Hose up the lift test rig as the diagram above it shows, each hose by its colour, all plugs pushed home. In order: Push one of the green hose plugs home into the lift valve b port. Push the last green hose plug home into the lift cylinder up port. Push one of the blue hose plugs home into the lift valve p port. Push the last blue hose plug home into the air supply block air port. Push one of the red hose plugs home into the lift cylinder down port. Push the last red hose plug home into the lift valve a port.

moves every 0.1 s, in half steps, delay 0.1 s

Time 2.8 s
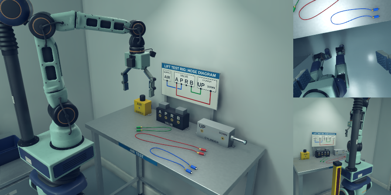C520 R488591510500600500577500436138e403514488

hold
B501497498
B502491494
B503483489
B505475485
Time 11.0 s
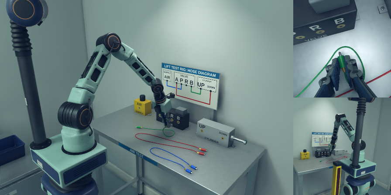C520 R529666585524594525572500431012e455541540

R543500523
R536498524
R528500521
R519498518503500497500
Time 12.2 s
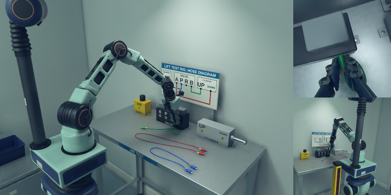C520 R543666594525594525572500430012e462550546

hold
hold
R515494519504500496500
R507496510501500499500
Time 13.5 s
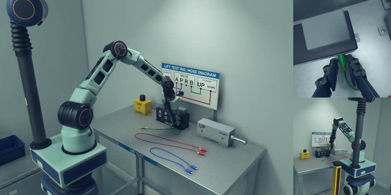C520 R542666594524594523572499431028e461550546

hold
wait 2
R488470490500492500500
R472444479500480500500
R464442479503458500500
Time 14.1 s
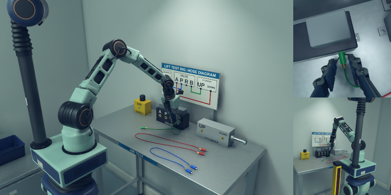C520 R541662592523594524575499434029e460548545

R457460488501436501500
R453476500499426501500e517474454
R447486508500424500500e517486468
R443496515501426501500
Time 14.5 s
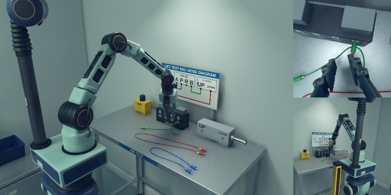C520 R531655590509594532597499475029e462538533

R446500515501426501500
R446504515500426500500
R444504516500426500500
R444506516499426501500
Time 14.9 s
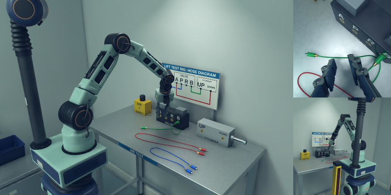C520 R517655594488594531593499536029e467539529

R447508516500426503500
R447514514501426501500
R449516512500426500500e510526523
R449520512500426500500e507530531
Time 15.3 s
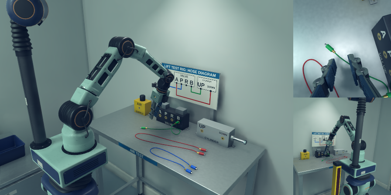C520 R507657596475594522565500576029e470542531

R450526514500430500500
R453530511501442501500
R457530510501456501500
R473520506500476500500
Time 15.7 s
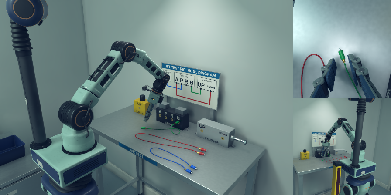C520 R497663599467594507523500597029e471549537

hold
hold
hold
R500520500
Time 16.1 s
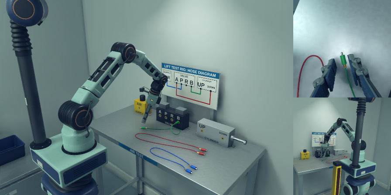C520 R494664599467594505516500599029e471550539

R499540499
R499548499
R500544500
R500534500
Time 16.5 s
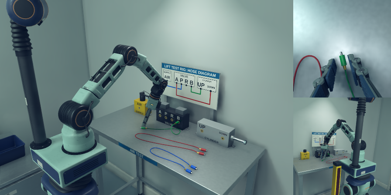C520 R494672599466594505516501599029e473553541

R499526499500502500470
R499514499
R500506500
hold
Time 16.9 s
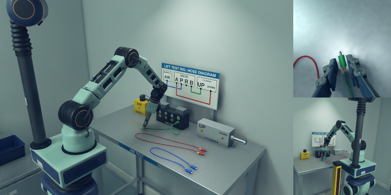C520 R494677599467594505517501599013e475556542

hold
hold
hold
R507472496500508500500
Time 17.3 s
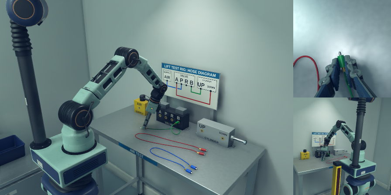C520 R494677599467594505517501599012e475556542

R516442491500522500500
R528428480500542500500e480446464
R538438470500558500500e479444460
R552458459500566500500
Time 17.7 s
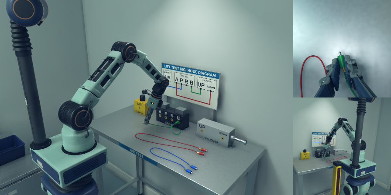C520 R498666596469594513539500592012e472549537

R563476450500568500500
R566492444500568503500
R566498444499568501500
R567500446499566499500
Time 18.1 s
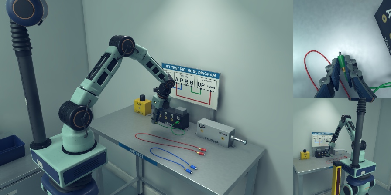C520 R512661585478594527579501561012e471541527

R567500446499566499500
R567500443499566499500
R566500444499566499500e492490488
R567500443500568500500e493492495
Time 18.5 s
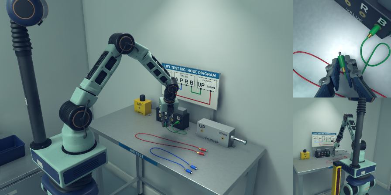C520 R526661573495594533599500516012e471537522

R567502446500568500500
R568506447499568499500
R571510450499566499500
R574514459499566499500
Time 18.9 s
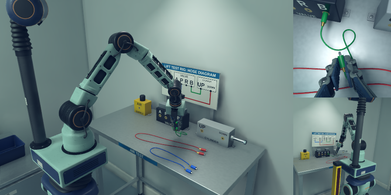C520 R541662562512594532594500465012e471536521

R576518467499562499500
R567522478499544499500
R551520488500524500500
R530512494
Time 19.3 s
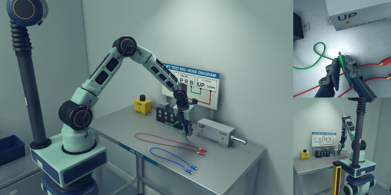C520 R556666556523594524574500432012e474542527

hold
hold
hold
R500500500500500500500
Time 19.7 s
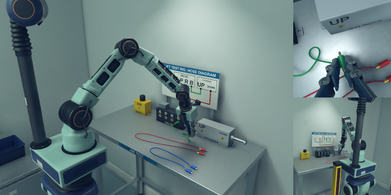C520 R559667556523594524572500431012e476544528

hold
R510500502
R525500507
R539500513
R543498520
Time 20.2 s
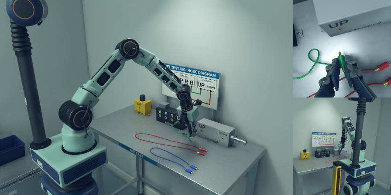C520 R562667556523594524572500431012e478547529

R539498524
R532500522e508526517
R523500519
R515498519503500497500
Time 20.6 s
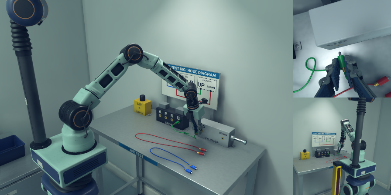C520 R570666561523594524572500431012e481554532

R515496516
R515496516504502496500
R516494523
R516492526506500495500
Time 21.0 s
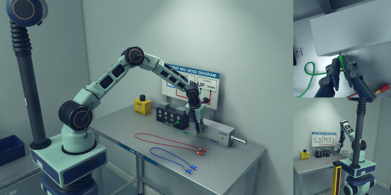C520 R572666563524594524571500430012e482555533

R520492530507498493500
R520490533507498493500
R519490532
R519490532506498492500
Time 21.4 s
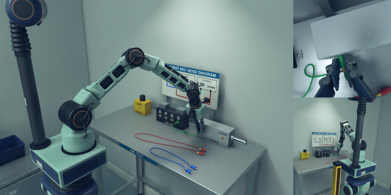C520 R573666564524594525571500430012e483556533

hold
hold
R513492523504500496500
R507496513501500499500
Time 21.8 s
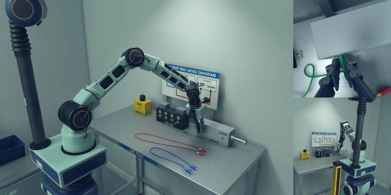C520 R573666564525594525572499430012e482556533

R501498504500500500500
R496500498499498501500
R494500497
hold
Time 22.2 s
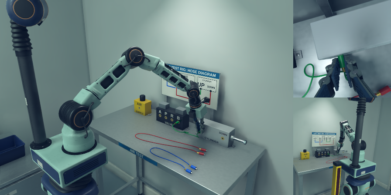C520 R573666564524594524572499430012e482555533

hold
R496500498500500503517
hold
hold
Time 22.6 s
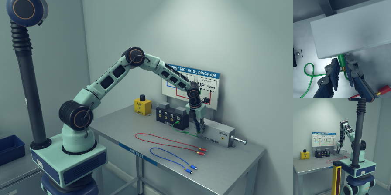C520 R573666564523594524572500430020e482555533

R500500500
hold
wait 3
R490474490500504500500
R478450474500510500500
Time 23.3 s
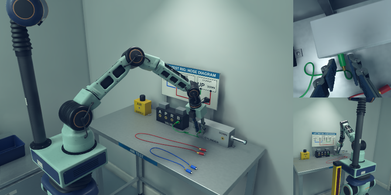C520 R572666564523594524572500430029e482556533

R468440454500530500500
R466450434500552500500
R468472421499562501500e440464518
R469492408499566501500e450480525
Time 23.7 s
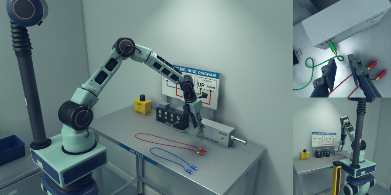C520 R565654550530594515545500411029e469543532

R472502406499568501500
R471504404499568501500
R471504404497568500500
R471506407497568500500
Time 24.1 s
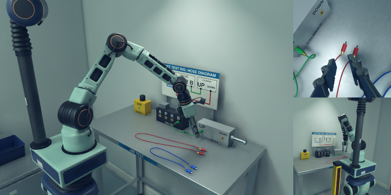C520 R560654532534594501502500400029e463541536

R471510407497568500500
R472516408500566500500
R474526410500566500500e507544540
R476534416497562500500e517552539
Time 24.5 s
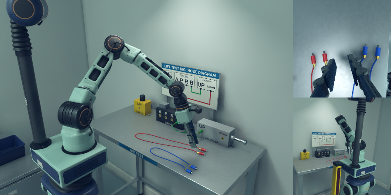C520 R554657512530594485454501411029e460545542

R480534434497544500500e520540522
R485528448499524501500
R491516470
R497506491500502500500
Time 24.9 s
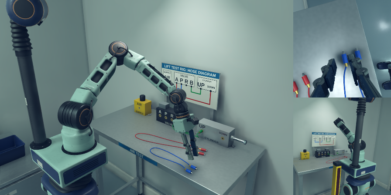C520 R550663498524594476431500428029e464552546

hold
hold
hold
hold
R500520500
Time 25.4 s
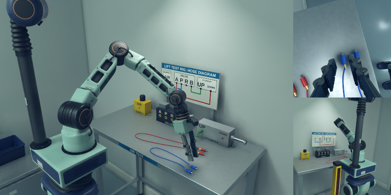C520 R550664498525594476431500428029e465552546

R499540501
R499546501
R500542500499502499500
R500534500
